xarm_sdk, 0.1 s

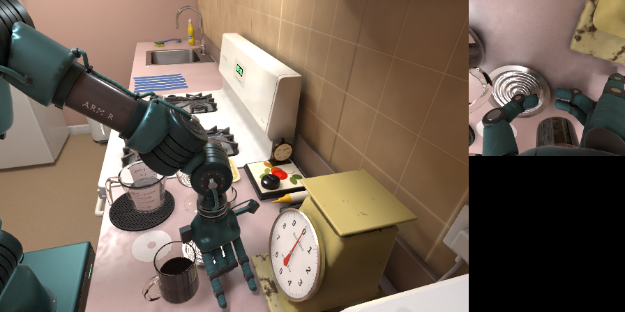R 480 -44 924, 0 -2 -100, 28 -96 2, 25, tips 0 -23 128, 35 100 132, 12 21 131, -12 21 131, -35 100 132. Camera 420 -440 1460, 21 81 -54, 97 -25 0
arm.set_servo_cartesian([480.1, -43.8, 924.1, 179.1, 0.4, 16.1])
arm.set_gripper_position(170)
arm.move_thumb(0.0, -22.7, 128.1)
arm.move_index(34.5, 99.6, 131.9)
arm.move_middle(11.5, 20.7, 130.8)
arm.move_ring(-11.5, 20.8, 130.8)
arm.move_little(-34.5, 100.0, 131.5)

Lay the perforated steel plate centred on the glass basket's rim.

arm.set_servo_cartesian([480.1, -43.8, 916.1, 179.1, 0.4, 16.0])
arm.set_gripper_position(171)
arm.move_thumb(0.0, -22.9, 128.2)
arm.move_index(34.5, 103.7, 128.9)
arm.move_middle(11.5, 20.8, 130.1)
arm.move_ring(-11.5, 20.8, 130.0)
arm.move_little(-34.5, 102.4, 129.1)
